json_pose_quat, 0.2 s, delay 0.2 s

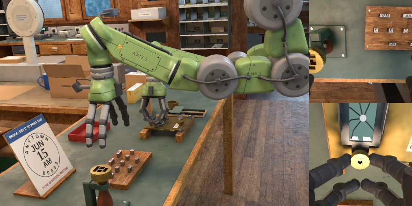R 503 -107 65, -2 22 -98, -100 -9 0, 19, tips 19 -17 147, 18 17 147, -18 7 143, -18 -9 144. L 483 284 185, 0 0 -100, 0 -100 0, 126, tips 18 74 147, 18 -74 147, -18 -74 147, -18 74 147. Base. Camera 54 1066 535, 34 -89 -30, -94 -33 -7
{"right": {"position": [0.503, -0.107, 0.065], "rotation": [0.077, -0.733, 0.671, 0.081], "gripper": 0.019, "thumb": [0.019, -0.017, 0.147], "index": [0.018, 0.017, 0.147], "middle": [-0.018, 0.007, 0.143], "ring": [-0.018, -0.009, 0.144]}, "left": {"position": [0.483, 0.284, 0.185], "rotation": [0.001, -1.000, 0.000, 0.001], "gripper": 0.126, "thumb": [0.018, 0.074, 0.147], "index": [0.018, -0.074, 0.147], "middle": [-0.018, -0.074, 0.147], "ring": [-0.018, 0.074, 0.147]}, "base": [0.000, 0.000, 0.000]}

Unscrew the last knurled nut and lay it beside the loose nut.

{"right": {"position": [0.490, -0.115, 0.064], "rotation": [0.028, -0.963, 0.247, 0.109], "gripper": 0.004, "thumb": [0.018, -0.007, 0.143], "index": [0.018, 0.003, 0.141], "middle": [-0.018, 0.003, 0.142], "ring": [-0.018, -0.004, 0.142]}, "left": {"position": [0.483, 0.285, 0.185], "rotation": [0.001, -1.000, 0.000, 0.000]}}
